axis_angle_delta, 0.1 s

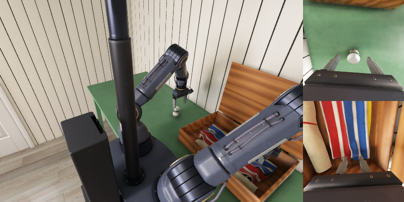R 557 -236 119, 21 -1 -98, 98 -3 21, 36. L 530 345 125, 2 0 -100, -100 3 -2, 85. Base. Camera -181 -370 794, 46 70 -55, 84 -55 -1

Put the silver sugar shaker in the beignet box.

right position: 0.0 0.0 0.0
left position: -0.3 2.3 -1.3; rotation: -0.32 0.95 0.00 0.6
base: 0.0 0.0 0.0
